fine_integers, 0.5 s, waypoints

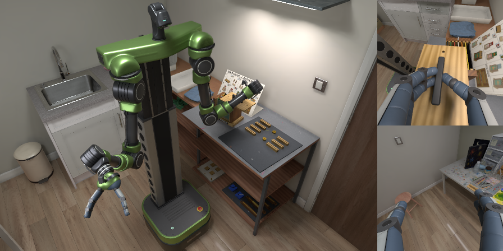R 473 -558 458, 71 -50 -50, -57 -82 0, 126, tips 0 -75 146, 12 74 147, -12 74 147. L 51 576 298, -69 -17 -71, -14 99 -9, 6, tips 0 10 144, 12 -13 146, -12 -13 147. Base. Camera 1136 -629 1331, -64 45 -63, 60 80 -4
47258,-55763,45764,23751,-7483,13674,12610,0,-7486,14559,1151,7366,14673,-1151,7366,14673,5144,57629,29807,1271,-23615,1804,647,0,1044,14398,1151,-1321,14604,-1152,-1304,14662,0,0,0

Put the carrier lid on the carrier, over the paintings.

47250,-55728,45782,23742,-7490,13681,12610,0,-7483,14560,1151,7361,14675,-1152,7361,14675,-8410,62557,29719,2389,-23469,2827,0,0,-1664,12794,1151,1171,13308,-1151,1440,13216,3,2,2
